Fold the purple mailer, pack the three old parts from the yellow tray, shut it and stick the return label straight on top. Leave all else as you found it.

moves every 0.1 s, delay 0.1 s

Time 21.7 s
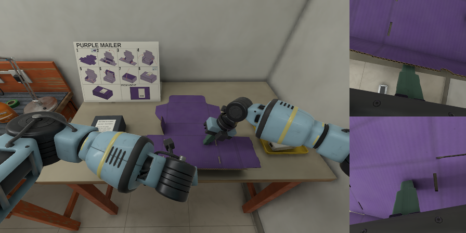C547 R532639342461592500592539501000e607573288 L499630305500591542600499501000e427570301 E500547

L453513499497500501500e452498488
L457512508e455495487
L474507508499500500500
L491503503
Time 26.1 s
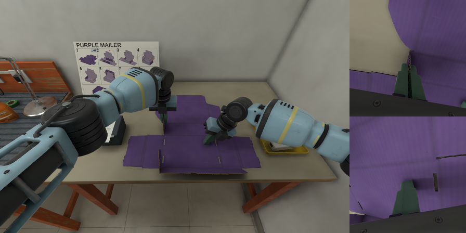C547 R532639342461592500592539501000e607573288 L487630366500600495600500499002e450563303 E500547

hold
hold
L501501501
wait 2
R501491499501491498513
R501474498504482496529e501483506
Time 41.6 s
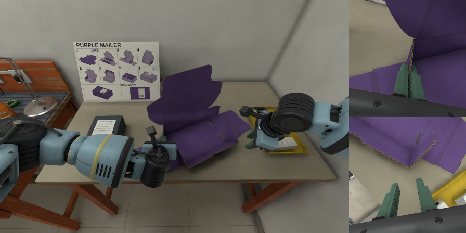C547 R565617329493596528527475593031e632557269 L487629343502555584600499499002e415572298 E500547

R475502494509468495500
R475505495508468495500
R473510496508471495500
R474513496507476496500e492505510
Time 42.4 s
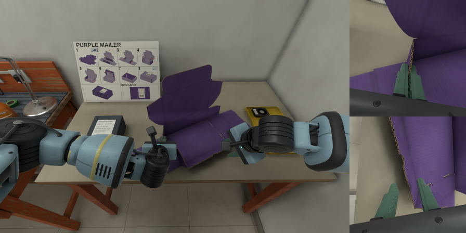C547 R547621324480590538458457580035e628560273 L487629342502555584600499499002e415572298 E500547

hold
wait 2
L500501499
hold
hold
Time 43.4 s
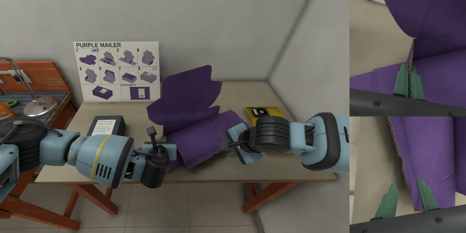C547 R545624326480591537458458580035e627561274 L487629342502554584600499499002e415572298 E500547

R493523512500500500482
R495513509
R496503507500500500483
R497499506
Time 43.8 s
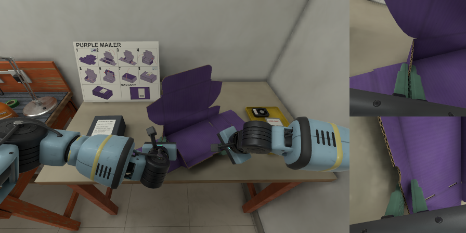C547 R542631331480590538458457580003e622566278 L487629342502555584600499499002e415572298 E500547

R499501503 L499500500
R499501503500500500500
hold
hold
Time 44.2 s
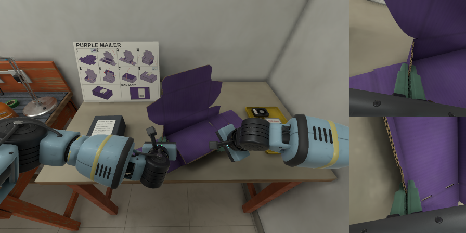C547 R541631331480591537457458580002e621566279 L487629342502555584600499499002e415572298 E500547

R499500504494501497500 L499499500
R497500505488501494500 L499498500
R497500506484501492500 L499496500
R497500506483501491500 L500496500
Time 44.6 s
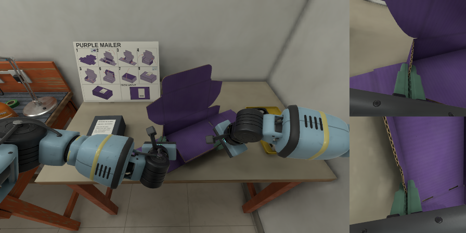C547 R541631332486596526455471584002e618564283 L487628342502554584600499499002e415572298 E500547

R496500504484501492500e473492522 L500496500
R496500501486502493500 L500497500
R494500492492506496500 L500498500
R493501483497510498500
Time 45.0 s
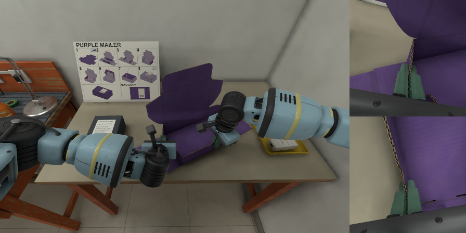C547 R539630333498600504455495589002e607561292 L487627342501555584600499499002e414571298 E500547

R491501477499513500500 L501499499
R488500475499515500500
R485500474499516500500
R484500475500516500500
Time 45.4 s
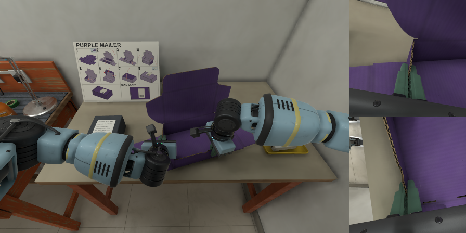C547 R535630323499600504474496596002e606562292 L487627342501555583600499499002e414570298 E500547

R484500478500514500500
R485500481499513500500
R487501485499510500500
R491500490500507500500
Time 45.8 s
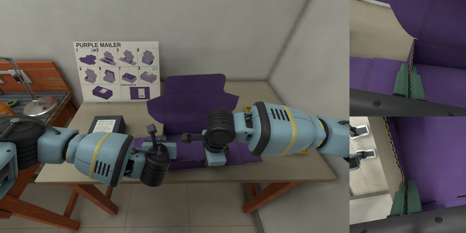C547 R528630314500600504494496600002e603565293 L487627342501555583600500499002e414570298 E500547

R496500495500504500500
hold
hold
R499501500498500500506 L500502499501499500506
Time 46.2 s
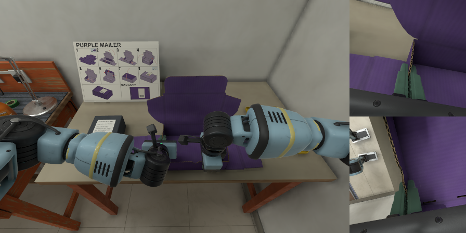C547 R527630312500600504499496600002e602566293 L487627342501555583600500498002e414570298 E500547

L500505498502499500500
R500501500498501500500 L501506497502499499500
R500501501498501500500 L501505496502499499500
L501505495
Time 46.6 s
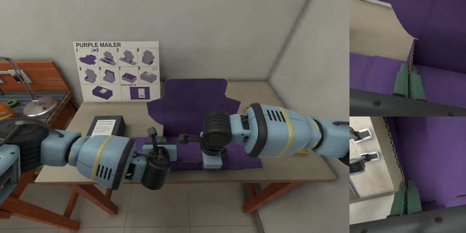C547 R526630312500600501499499600003e601566293 L487628341500553585600500500002e415572298 E500547

L501507495501500500500
L501507494501500500500
Le504503500
hold
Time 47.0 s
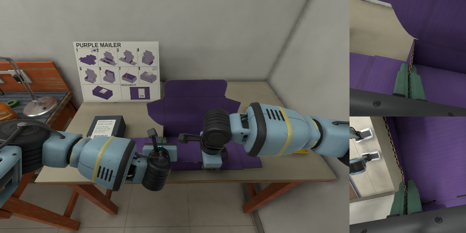C547 R526631312500600501499499600003e601566294 L487629341500553585600500501002e416573298 E500547

hold
R500500500500501500519 L501506495501500500490
R501495501 L501506496
R505476502e505485502
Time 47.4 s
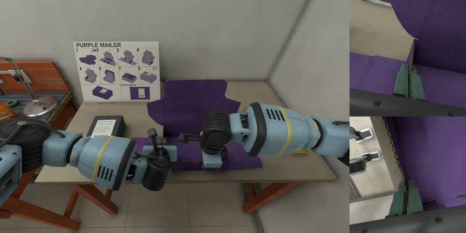C547 R527630313500600500499500600020e601566293 L487629341499553585600500501002e416572298 E500547

R511460503500502501500e512476500 L501505496
R522467508495512506500
R531486512489524511500
R535498514485532515500 L501505496502500500500
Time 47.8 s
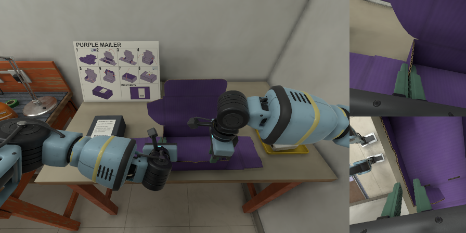C547 R533618315494600496511505599022e608559292 L487629341499553585600500501002e416572298 E500547

R535501514484534517491
R534501515484535517500 L501505496
R533500516484535517488
R532501519484535517500e522503472
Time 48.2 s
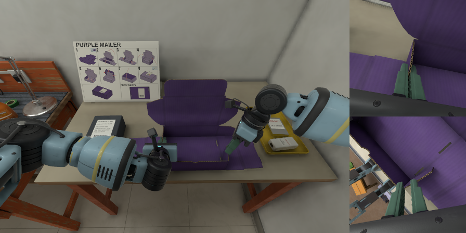C547 R550618322460590483557539572004e625563276 L487629341499553585600500501002e416572298 E500547

R531503521485535517495e517503476
R526508526485535517500e510508483
R521514532484535517500
R518517536486531515500
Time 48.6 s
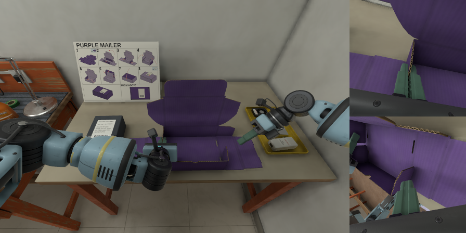C547 R560621332435575490570565531000e629565269 L487629342499553585600500501002e416572298 E500547

R517518538489525512500
R513517541494514507500
R507515544499505502500
R487511537
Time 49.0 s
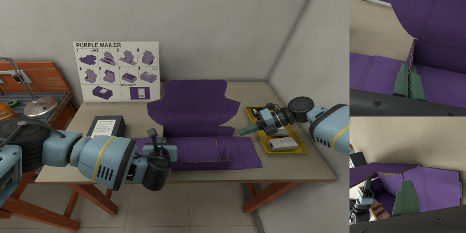C547 R567629351423564503564577500000e620574276 L487629341499553585600500501002e416572298 E500547

R465510524e470505526
R466506512e480502517
R484502505e492500507
R498500501500500500500
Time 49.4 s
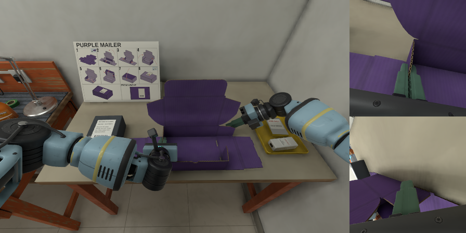C547 R557632358423564503564577501000e612576283 L487629341499553585600500501002e416573298 E500547

hold
hold
R504500491
R510500479
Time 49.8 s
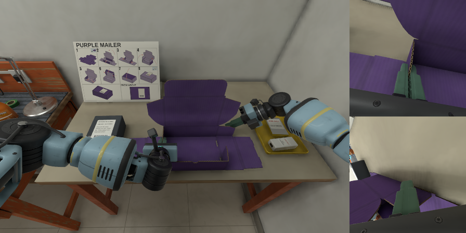C547 R557631358423564502564577501000e611575283 L487629341499553585600500501002e416572298 E500547

R508501471502502498500
R499501469505505497500
R488501471506506494500
R480501476506506490500
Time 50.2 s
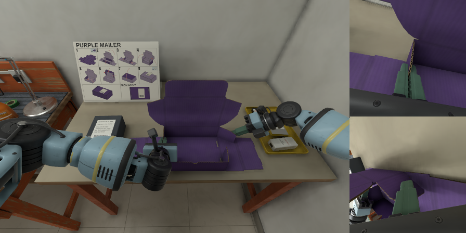C547 R558632346426566510567574501000e623575273 L488629341500553585600500500002e416572298 E500547

R474501484506506488500
R472501490507506488500
R471500497507506489500e496489512
R472500503507506489500
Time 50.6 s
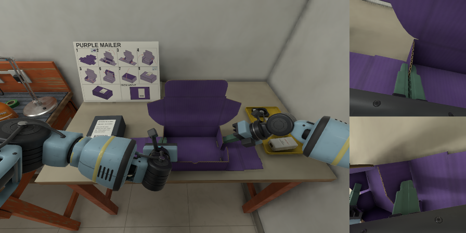C547 R547632340439576523578562502000e628570269 L487629341500553585600500500002e416572298 E500547

R476500509507505489500
R480500513507504490500
R485499514506504493500
R490499513504503496500
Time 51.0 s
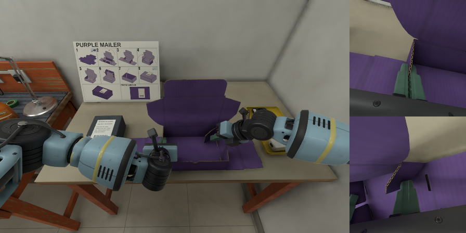C547 R537631343453581535587550502000e623568276 L487629341499553585600500501002e416573298 E500547

R495499509502501498500
hold
R503497492499499502500
R507492479496498505500 L501505497
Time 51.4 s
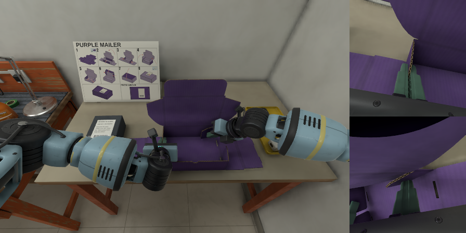C547 R535631346455581538588548502000e619569279 L487629341499553585600500501002e416573298 E500547

R508483478492496501500
R505474486489495492500
R502469492487494486500e489473520
R502469493487494484500e484472523
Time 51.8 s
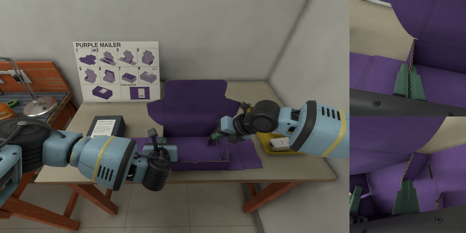C547 R538623338458587525590544501000e623564278 L487629341499553585600500501002e416573298 E500547

R503478494491495488500
R501491497
hold
R500500500499500500500
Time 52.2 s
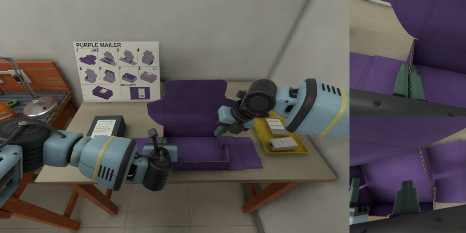C547 R539616337469594514595531502000e619556284 L487629341499553585600500501002e416573298 E500547

hold
hold
R520497497499500498500
R540495493498500497500
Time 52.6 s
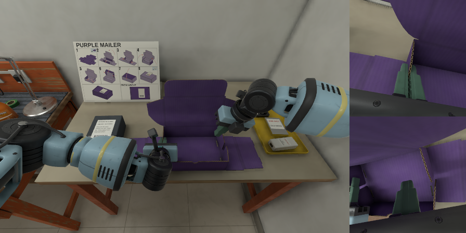C547 R539615336469594513595531502000e618556284 L487629341499553585600500501002e416573298 E500547

R549495492497500496500
R548498492496499494510
R548501494496499494507e516491482 L499505497502500497500
R548504497496499494508 L498505497502500494500
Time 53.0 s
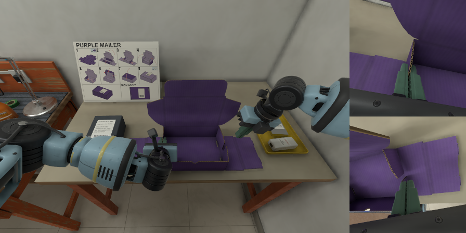C547 R563614333477597508597523501007e629553273 L487629341500553585600499501002e416573298 E500547

R548508500496499493500 L498505497502500493500
R547513503495499493503 L498505497502500493500
R544519504496499494500 L498505497502500493500
R538525504497500495500 L499505497502500494500
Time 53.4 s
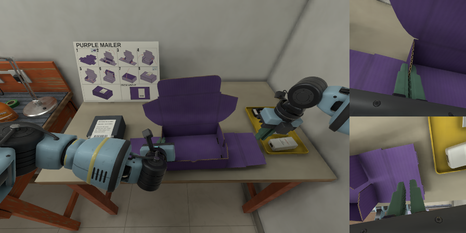C547 R581618334485599502599515501009e632553270 L486629341505553585599490501002e413573296 E500547

R523535503498500496500
R509540502e495511505
R501527501
R500509501500500500503
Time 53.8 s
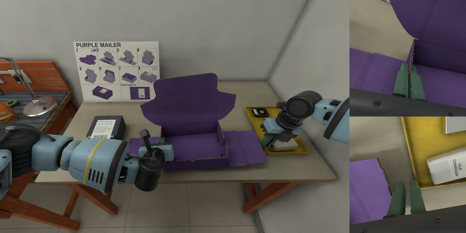C547 R589633335489599499599511501009e631557269 L486629341507553585599486501002e410574295 E500547

hold
hold
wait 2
R494498498
R489495496500501500500
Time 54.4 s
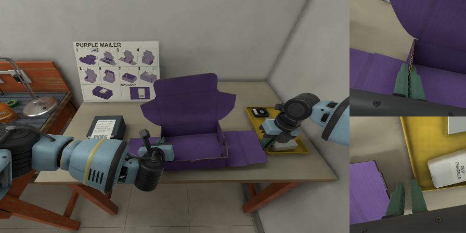C547 R589633335489599500599511501012e631557270 L486629341507553585599486501002e410574295 E500547

R488488497
R491482499500500500510
R490477500 L501505497502500501500
R487475499500500501515 L502505498502500502500
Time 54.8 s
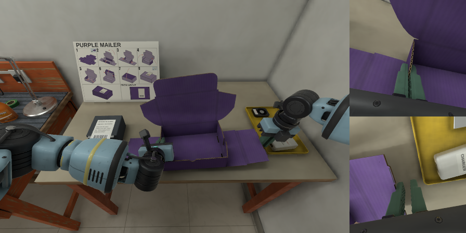C547 R586629334490599500599510500017e631556270 L486629341506553585599487501002e410574295 E500547

R483476499500500499500 L502505498502500503500
R480479500500500498511 L502504497502500503500e508501503
R476481501500500497500 L502505497502500504500
R473485500500500497510e488492516 L503505497502500505500
